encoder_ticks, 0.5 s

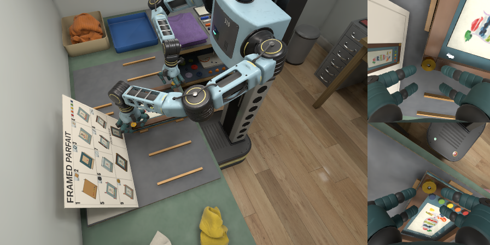R joints 62 41 -91 128 -123 85 147, 327 -80 844, 8 5 -100, -52 85 0, 39, tips 19 -28 112, 19 27 111, -19 27 111, -19 -27 112. L joints 76 16 -92 61 -101 84 -118, 557 113 844, -3 9 -100, -96 -27 1, 39, tips 19 28 112, 19 -28 112, -19 -27 112, -19 27 112. Torso joints 705. Base. Camera 510 643 1636, -18 -51 -84, -94 34 -1
2755,2511,1016,3505,650,3017,3717,39,19,-28,112,19,27,111,-19,27,111,-19,-27,112,2917,2234,1003,2738,898,2998,701,39,19,28,112,19,-28,112,-19,-27,112,-19,27,112,705,0,0,2048

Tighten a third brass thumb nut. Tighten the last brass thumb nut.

2835,2502,1030,3452,778,2990,3234,39,19,-28,112,19,27,111,-19,27,112,-19,-27,111,2919,2329,1038,2951,918,3054,1241,39,19,28,113,19,-28,112,-19,-27,112,-19,26,111,705,0,0,2048
